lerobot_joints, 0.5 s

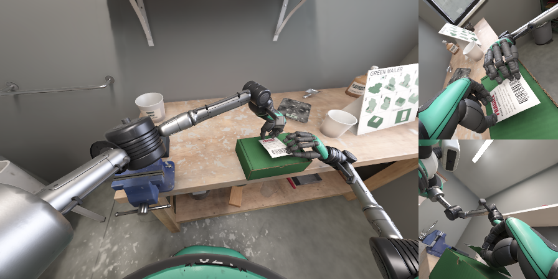R joints 23 33 -4 59 142 -103 -89, 439 -252 114, 0 96 -28, 10 28 96, 0, tips 15 34 125, 21 44 119, 5 44 116, -12 69 122, -28 71 109. L joints 73 -3 -72 63 66 -61 -8, 512 -199 111, 4 2 -100, -36 93 0, 26, tips 15 -26 124, 21 -67 125, 4 -67 125, -13 -68 121, -28 -70 109. Torso joints 324. Base. Head 4 43. Camera 105 6 501, 69 5 -72, 7 -100 0
{"right_j1.pos": 22.7, "right_j2.pos": 32.6, "right_j3.pos": -3.8, "right_j4.pos": 58.5, "right_j5.pos": 141.8, "right_j6.pos": -102.6, "right_j7.pos": -89.3, "right_grip.pos": 0, "right_thumb_x.pos": 15.3, "right_thumb_y.pos": 34.2, "right_thumb_z.pos": 125.1, "right_index_x.pos": 20.5, "right_index_y.pos": 43.9, "right_index_z.pos": 118.7, "right_middle_x.pos": 4.9, "right_middle_y.pos": 44.4, "right_middle_z.pos": 116.5, "right_ring_x.pos": -12.1, "right_ring_y.pos": 69.1, "right_ring_z.pos": 122.0, "right_little_x.pos": -27.8, "right_little_y.pos": 71.2, "right_little_z.pos": 109.4, "left_j1.pos": 73.2, "left_j2.pos": -3.4, "left_j3.pos": -71.6, "left_j4.pos": 63.4, "left_j5.pos": 65.8, "left_j6.pos": -60.6, "left_j7.pos": -8.4, "left_grip.pos": 27, "left_thumb_x.pos": 15.0, "left_thumb_y.pos": -26.5, "left_thumb_z.pos": 124.5, "left_index_x.pos": 20.7, "left_index_y.pos": -67.0, "left_index_z.pos": 125.3, "left_middle_x.pos": 3.9, "left_middle_y.pos": -66.9, "left_middle_z.pos": 125.3, "left_ring_x.pos": -12.7, "left_ring_y.pos": -67.9, "left_ring_z.pos": 121.3, "left_little_x.pos": -27.7, "left_little_y.pos": -70.1, "left_little_z.pos": 109.5, "t1.pos": 323.7, "forward.pos": 0.0, "left.pos": 0.0, "turn_left.pos": 0.0, "pan.pos": 3.9, "tilt.pos": 43.3}

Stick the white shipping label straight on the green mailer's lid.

{"right_j1.pos": 23.5, "right_j2.pos": 32.4, "right_j3.pos": -4.2, "right_j4.pos": 57.3, "right_j5.pos": 141.5, "right_j6.pos": -102.9, "right_j7.pos": -89.6, "right_grip.pos": 0, "right_thumb_x.pos": 15.6, "right_thumb_y.pos": 44.9, "right_thumb_z.pos": 122.3, "right_index_x.pos": 19.9, "right_index_y.pos": 39.2, "right_index_z.pos": 116.5, "right_middle_x.pos": 5.0, "right_middle_y.pos": 41.8, "right_middle_z.pos": 114.8, "right_ring_x.pos": -12.0, "right_ring_y.pos": 69.0, "right_ring_z.pos": 122.0, "right_little_x.pos": -27.7, "right_little_y.pos": 71.4, "right_little_z.pos": 109.4, "left_j1.pos": 75.9, "left_j2.pos": -5.4, "left_j3.pos": -81.1, "left_j4.pos": 58.2, "left_j5.pos": 72.1, "left_j6.pos": -52.6, "left_j7.pos": -8.0, "left_grip.pos": 26, "left_thumb_x.pos": 15.2, "left_thumb_y.pos": -26.5, "left_thumb_z.pos": 124.5, "left_index_x.pos": 20.7, "left_index_y.pos": -66.3, "left_index_z.pos": 125.8, "left_middle_x.pos": 3.9, "left_middle_y.pos": -67.0, "left_middle_z.pos": 125.3, "left_ring_x.pos": -12.7, "left_ring_y.pos": -67.7, "left_ring_z.pos": 121.1, "left_little_x.pos": -27.7, "left_little_y.pos": -69.9, "left_little_z.pos": 109.5, "t1.pos": 324.1, "forward.pos": 0.0, "left.pos": 0.0, "turn_left.pos": 0.0, "pan.pos": 3.9, "tilt.pos": 43.3}
